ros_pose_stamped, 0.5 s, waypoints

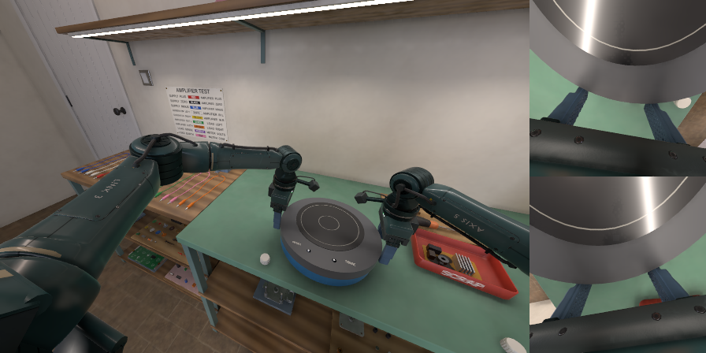R 533 -160 60, -1 -3 -100, 100 -6 -1, 80. L 542 136 68, 0 4 -100, -100 0 0, 80. Base. Camera 114 32 480, 80 30 -51, 35 -94 0
right_pose: {position: {x: 0.5330, y: -0.1605, z: 0.0598}, orientation: {x: 0.726, y: 0.687, z: -0.015, w: 0.006}}
right_gripper: {position: 0.0800}
left_pose: {position: {x: 0.5420, y: 0.1361, z: 0.0678}, orientation: {x: -0.706, y: 0.708, z: 0.014, w: 0.014}}
left_gripper: {position: 0.0801}
base: {forward: 0.0000, left: 0.0000, turn_left: 0.000}

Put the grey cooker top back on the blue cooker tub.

right_pose: {position: {x: 0.5329, y: -0.1460, z: 0.0485}, orientation: {x: 0.716, y: 0.698, z: -0.004, w: 0.000}}
right_gripper: {position: 0.0796}
left_pose: {position: {x: 0.5398, y: 0.1226, z: 0.0567}, orientation: {x: -0.704, y: 0.710, z: 0.001, w: 0.003}}
left_gripper: {position: 0.0798}
base: {forward: 0.0001, left: 0.0002, turn_left: 0.000}
